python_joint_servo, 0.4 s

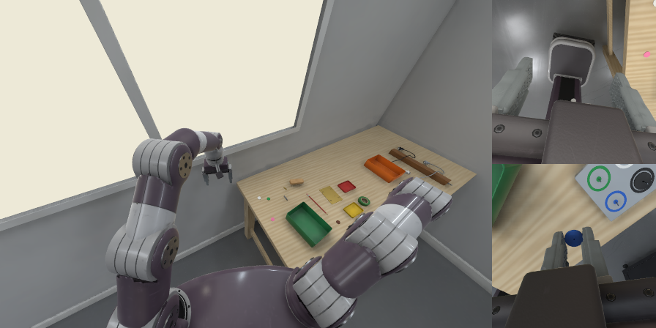R joints 64 48 25 89 1 18 -51, 233 -540 96, 0 1 -100, -24 -97 -1, 21. L joints -17 37 5 83 0 55 17, 510 49 324, 0 0 -100, 0 -100 0, 94. Torso joints 868. Base. Camera 23 -13 906, 70 -9 -71, -13 -99 0
right.servo_j([1.116, 0.840, 0.444, 1.560, 0.014, 0.310, -0.884])
right.gripper.move(0.021)
left.servo_j([-0.298, 0.639, 0.095, 1.444, 0.001, 0.965, 0.297])
left.gripper.move(0.094)
torso.move(0.868)
base.move(0.000, 0.000, 0.000)

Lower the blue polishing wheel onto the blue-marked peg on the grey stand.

right.servo_j([1.191, 1.067, 0.351, 1.293, -0.003, 0.435, -0.943])
right.gripper.move(0.015)
left.servo_j([-0.296, 0.639, 0.095, 1.443, 0.001, 0.965, 0.295])
